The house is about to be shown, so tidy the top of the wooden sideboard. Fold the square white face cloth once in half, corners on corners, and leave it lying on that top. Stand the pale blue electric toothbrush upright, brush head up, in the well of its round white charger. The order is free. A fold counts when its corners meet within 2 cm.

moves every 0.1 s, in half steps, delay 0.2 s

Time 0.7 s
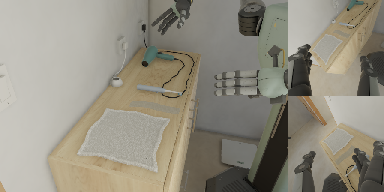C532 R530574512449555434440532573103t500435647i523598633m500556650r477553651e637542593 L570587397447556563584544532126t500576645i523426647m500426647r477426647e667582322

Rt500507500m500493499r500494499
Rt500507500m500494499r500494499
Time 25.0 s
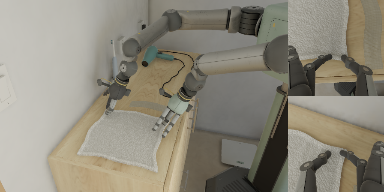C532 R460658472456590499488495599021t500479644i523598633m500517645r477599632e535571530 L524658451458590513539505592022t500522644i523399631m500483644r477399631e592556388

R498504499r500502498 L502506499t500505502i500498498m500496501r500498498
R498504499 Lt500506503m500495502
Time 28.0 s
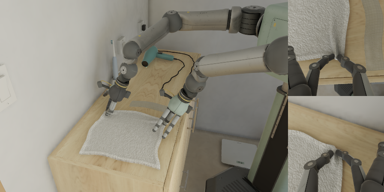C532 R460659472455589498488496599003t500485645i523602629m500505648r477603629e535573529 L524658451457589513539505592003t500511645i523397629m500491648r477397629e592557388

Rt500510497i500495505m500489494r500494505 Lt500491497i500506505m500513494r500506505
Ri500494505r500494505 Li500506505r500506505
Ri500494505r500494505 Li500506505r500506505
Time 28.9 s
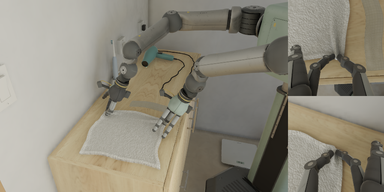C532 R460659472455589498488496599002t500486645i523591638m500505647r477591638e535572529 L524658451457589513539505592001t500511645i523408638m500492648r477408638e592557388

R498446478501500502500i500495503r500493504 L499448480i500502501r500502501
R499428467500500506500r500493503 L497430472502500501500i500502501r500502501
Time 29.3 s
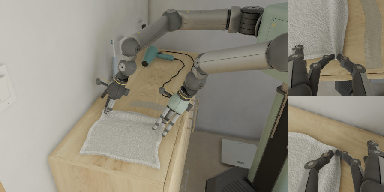C532 R459652469455589499488495599001t500486645i523584643m500505647r477582643e535568527 L523651448457589513539505592001t500511645i523413641m500492648r477413641e594550384

R488450435496500509500i500498501r500499501 L489446443505500503500
R484464428498500509500i500497501 L487460435i500501500r500501500
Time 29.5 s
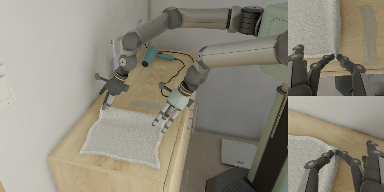C532 R458646465452588498488496599001t500486645i523583643m500505647r477579644e534567526 L523645445457589514539505592001t500511645i523413641m500492648r477413641e596548382

R485480421498500509500i500498501 L486480427502500501500
R486494419497500511500i500498501 L485498423502500501500
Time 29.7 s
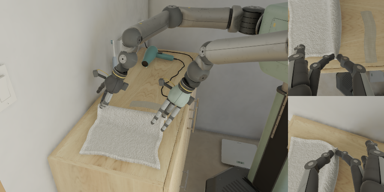C532 R456639456449586496488497599001t500486645i523582644m500505647r477578645e533564518 L521638437456588515539503592001t500511645i523415643m500492648r477415643e600544374

R487516423497500511500i500498501 L486518427504500501500i500503501r500503501
R488532426497500511500 L487534431505500503500i500504502r500504502
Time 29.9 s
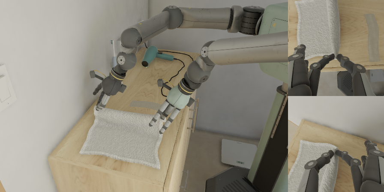C532 R455638450447585496488497599001t500486645i523580644m500505647r477578645e533564514 L520636431456588516539503592001t500511645i523416643m500492648r477416643e601543371

R490546434496500509500i500499500 L490546439i500504502r500504502
R490552441496500509500i500499500 L491552442503500503500i500504502r500504502
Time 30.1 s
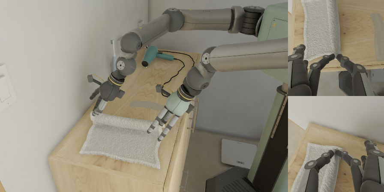C532 R453639441443582495488498599001t500486645i523580645m500505647r477578645e533566506 L518638423455588517539502592001t500511645i523416642m500492648r477416642e603545366

R493550450 L493548452
R495542460 L495538460
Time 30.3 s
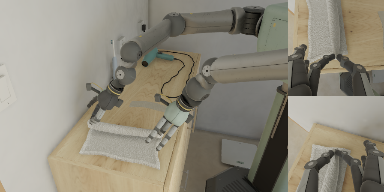C532 R451646432440580494488499599001t500486645i523578645m500505647r477578645e535571496 L516644415455587519539501592001t500511645i523419644m500492648r477419644e605551361

R499522475 L498522476
R502508491 Li500501500r500501500
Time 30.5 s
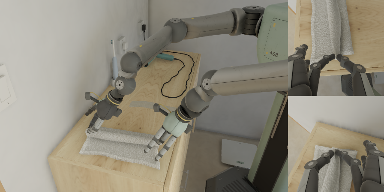C532 R450650428439579494488499599001t500486645i523578645m500505647r477578645e535573492 L515649410454587519539500592001t500511645i523421645m500492648r477421645e605553359

L502500499
hold
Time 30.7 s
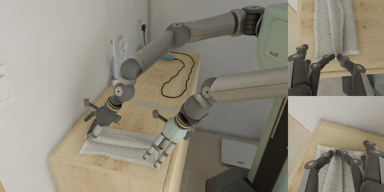C532 R449654424439579494488499599001t500486645i523578645m500505647r477578645e537575488 L515652407454587519539500592001t500511645i523421645m500492648r477421645e606555358

hold
R504498499
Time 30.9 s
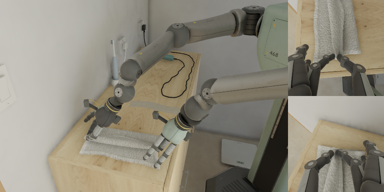C532 R449654424439579493488499599001t500486645i523578645m500505647r477578645e537575487 L515652407454587519539500592001t500511645i523422645m500492648r477422645e606555358

hold
R504496499 L503498497
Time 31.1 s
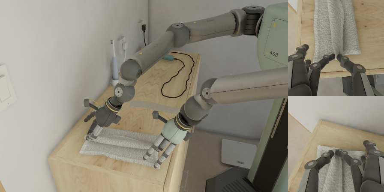C532 R449654424439579493488499599001t500486645i523578645m500505647r477578645e537576487 L515652407454587519539500592001t500511645i523422645m500492648r477422645e606555358

R502498491 L501498487
R501500481 L498500478
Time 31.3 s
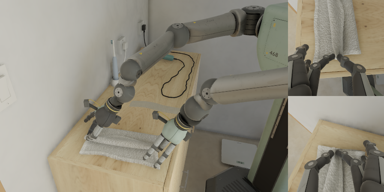C532 R449654424439579493488499599001t500486645i523578645m500505647r477578645e537576487 L515652407454587519539500592001t500511645i523422645m500492648r477422645e606555358

R501500475 L497502472
R502500477 L497502474
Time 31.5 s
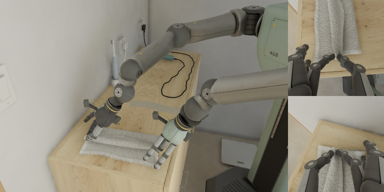C532 R449654423439579493488499599001t500486645i523578645m500505647r477578645e537576486 L515652406454587519539500592001t500511645i523422645m500492648r477422645e606555358

L498500484
R504498499
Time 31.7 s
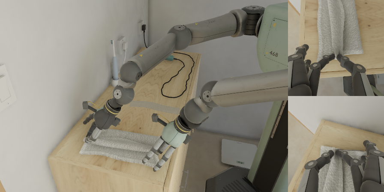C532 R449654420439579493488499599001t500486645i523578645m500505647r477578645e539576482 L514653403454587519539500592001t500511645i523422645m500492648r477422645e607555357

L502498501
R505496503
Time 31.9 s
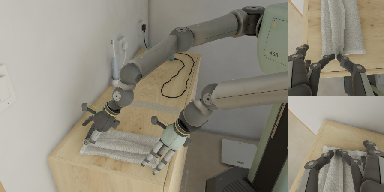C532 R449654418439579493488499599001t500486645i523578645m500505647r477578645e540577479 L513653401454587519539500592001t500511645i523422645m500492648r477422645e607556357

hold
hold
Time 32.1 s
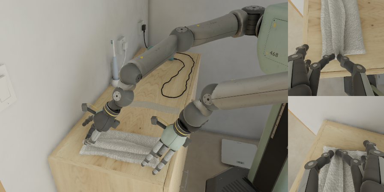C532 R448654419439579493488499599001t500486645i523578645m500505647r477578645e540577479 L513653401454587519539500592001t500511645i523422645m500492648r477422645e607556356

hold
hold
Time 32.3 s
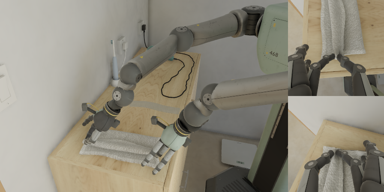C532 R449654419439579493488499599001t500486645i523578645m500505647r477578645e540577479 L513653401454587519539500592001t500511645i523422645m500492648r477422645e607556356

R505498503
R505496505
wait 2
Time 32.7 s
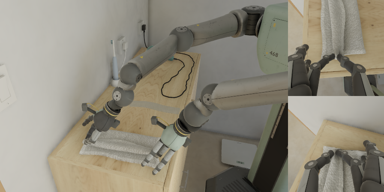C532 R449654419439579493488499599001t500486645i523578645m500505647r477578645e540577479 L513653401454587519539500592001t500511645i523422645m500492648r477422645e607556356

hold
Rt500507497 Lt500493497m500512495
